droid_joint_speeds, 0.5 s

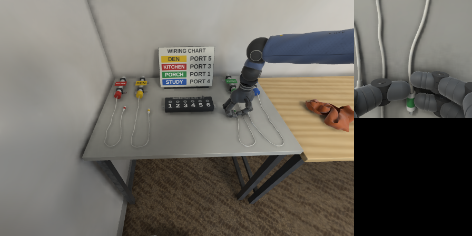R joints 104 43 -117 104 -71 5 56, 754 -281 1, 1 0 -100, -6 100 0, 2, tips 0 -15 157, 15 6 159, -15 13 159. Torso joints 645. Camera 136 -1 621, 68 4 -73, 6 -100 0

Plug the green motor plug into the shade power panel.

[0.06, 0.01, 0.04, 0.02, -0.06, 0.05, 0.01, 1.00, 0.000, -0.004, 0.005, 0.000, 0.005, 0.004, 0.000, 0.003, 0.002, 0.000]
